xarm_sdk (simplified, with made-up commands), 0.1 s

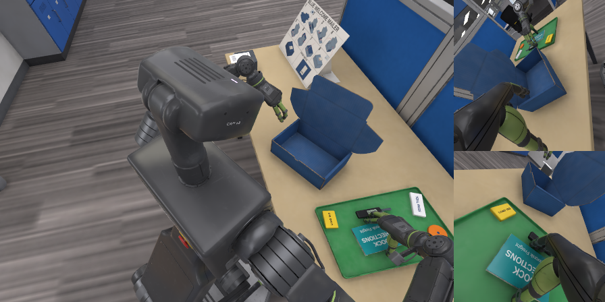R 423 -361 798, 0 1 -100, 45 89 1, 96, tips 15 -11 123, 21 105 125, 4 105 125, -12 106 122, -28 104 103. L 494 203 928, 17 -1 -99, -16 99 -3, 96, tips 15 12 123, 23 -106 124, 6 -106 125, -10 -40 66, -22 -39 60. Base. Camera -75 -252 1664, 34 48 -81, 75 -66 -7
right.set_servo_cartesian([423.3, -360.5, 797.6, 179.6, -0.1, 153.0])
right.set_gripper_position(850)
right.move_thumb(14.8, -11.3, 123.0)
right.move_index(21.1, 104.6, 124.6)
right.move_middle(4.4, 105.2, 125.1)
right.move_ring(-12.2, 106.1, 121.8)
right.move_little(-28.2, 103.5, 102.7)
left.set_servo_cartesian([493.6, 202.7, 927.5, -178.0, 9.6, -170.3])
left.set_gripper_position(850)
left.move_thumb(14.6, 12.5, 122.7)
left.move_index(23.4, -106.1, 124.2)
left.move_middle(5.9, -106.0, 125.4)
left.move_ring(-9.7, -40.2, 66.0)
left.move_little(-21.6, -39.1, 60.1)
base.move(0.0, 0.0, 0.0)

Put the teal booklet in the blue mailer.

right.set_servo_cartesian([422.5, -360.5, 795.6, 180.2, -0.3, 153.1])
right.set_gripper_position(758)
right.move_thumb(14.8, -1.3, 124.0)
right.move_index(21.1, 99.6, 125.6)
right.move_middle(4.2, 100.4, 125.1)
right.move_ring(-12.2, 102.1, 121.8)
right.move_little(-28.2, 100.5, 104.7)
left.set_servo_cartesian([493.5, 202.7, 927.7, -178.0, 9.6, -170.3])
left.move_thumb(14.6, 12.6, 122.7)
left.move_index(23.3, -106.2, 124.4)
left.move_middle(6.0, -106.2, 125.4)
left.move_ring(-9.7, -40.3, 66.4)
left.move_little(-20.9, -38.7, 60.4)
base.move(0.1, 0.0, 0.0)
